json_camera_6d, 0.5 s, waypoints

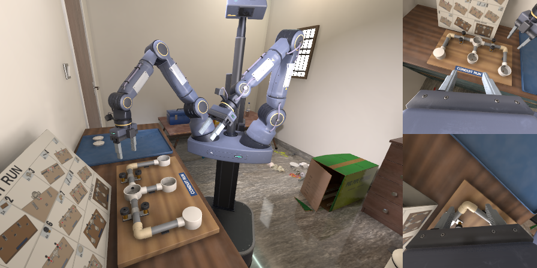R -327 79 798, -3 93 36, 37 -33 87, 73. L 22 0 707, -61 79 -11, -57 -33 75, 60. Base. Camera 478, 4 -93 -36
{"right": {"position": [-0.327, 0.079, 0.798], "rotation": [-0.927, -0.164, 0.337, 0.373, -0.327, 0.868], "gripper": 0.073}, "left": {"position": [0.022, 0.000, 0.707], "rotation": [-0.558, -0.521, -0.646, -0.568, -0.328, 0.755], "gripper": 0.060}, "base": [0.000, 0.000, 0.000]}

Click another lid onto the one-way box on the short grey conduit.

{"right": {"position": [-0.471, 0.022, 0.922], "rotation": [-0.873, -0.204, 0.442, 0.486, -0.302, 0.820], "gripper": 0.073}, "left": {"position": [0.021, 0.000, 0.707], "rotation": [-0.558, -0.522, -0.645, -0.567, -0.327, 0.756], "gripper": 0.060}, "base": [0.000, 0.000, 0.000]}
